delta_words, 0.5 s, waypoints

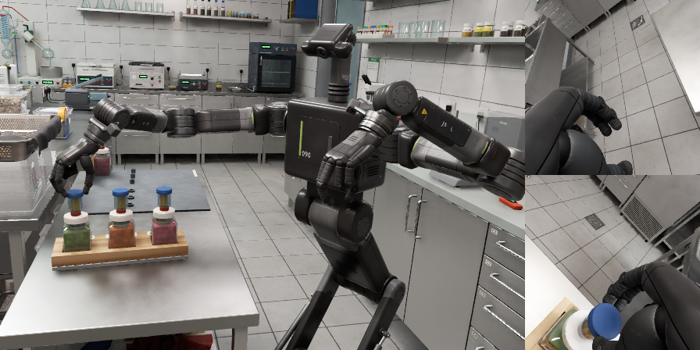R -474 385 1171, 0 100 -3, -87 -2 -49, 36, tips 16 20 124, 24 72 126, 6 71 125, -10 43 56, -22 42 51. L 167 282 896, 0 100 -1, 88 0 48, 37, tips 15 -21 125, 24 -73 125, 7 -73 125, -10 -40 66, -21 -39 59. Base. Camera 585, 1 26 96, 100 -5 0

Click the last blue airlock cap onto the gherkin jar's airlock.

R down 6 near 2 tipaway 0 close 16t502520495i498489497m499491498r500500500l500500500 L right 0 tipaway 0 open 1t500500500i500499500m500500499r500500500l501500500 B500500500
